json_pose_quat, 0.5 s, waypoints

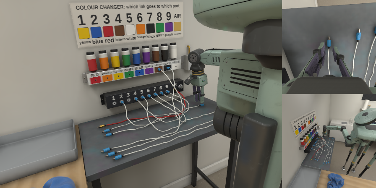R 678 -272 48, -1 -13 -99, -100 6 0, 23. Base. Camera -10 360 416, 88 -35 -33, -40 -91 -8
{"arm": {"position": [0.678, -0.272, 0.048], "rotation": [0.046, 0.683, -0.727, 0.044], "gripper": 0.023}, "base": [0.000, 0.000, 0.000]}

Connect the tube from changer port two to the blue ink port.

{"arm": {"position": [0.678, -0.272, 0.020], "rotation": [0.046, 0.677, -0.733, 0.044], "gripper": 0.018}}
